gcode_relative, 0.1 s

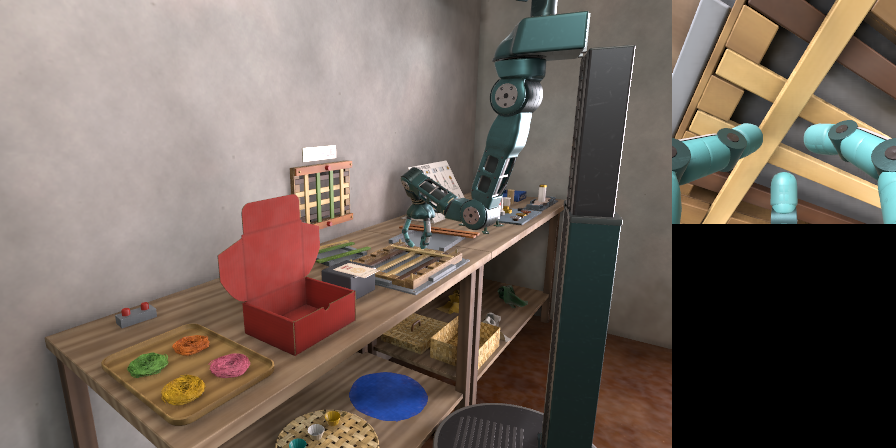R 375 -185 62, 1 10 -100, 26 96 10, 33, tips 0 -25 152, 21 12 152, -21 12 152. Base. Camera 32 1280 492, 40 -89 -23, -91 -41 -3

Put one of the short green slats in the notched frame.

G91 G1 X19.4 Y2.0 Z21.7 A-0.6 B-0.4 C4.4 S32.9
